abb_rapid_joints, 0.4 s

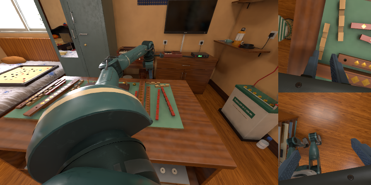R joints -7 130 35 99 -45 103 -151, 350 -329 1141, 0 0 -100, 0 -100 0, 110. L joints 74 77 -58 53 -99 89 -56, 432 686 893, 20 3 -98, -48 -87 -13, 25. Torso joints 285. Base. Head 66 35. Camera 66 80 1231, 34 75 -57, 91 -41 0
T_ROB_R: MoveAbsJ [-6.9,130.3,34.7,98.5,-45.3,103.4,-150.6], vmax, fine, tool0;
T_ROB_R: g_MoveTo 110.0;
T_ROB_L: MoveAbsJ [73.8,77.4,-58.3,52.7,-99.1,89.0,-56.0], vmax, fine, tool0;
T_ROB_L: g_MoveTo 25.2;
Set_torso [285.1];
Set_base [0.0,0.0,0.0];
Set_head [65.8,34.8];

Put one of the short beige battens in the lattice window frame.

T_ROB_L: MoveAbsJ [71.4,73.8,-58.9,47.9,-99.1,84.1,-57.6], vmax, fine, tool0;
Set_base [0.1,0.0,0.0];
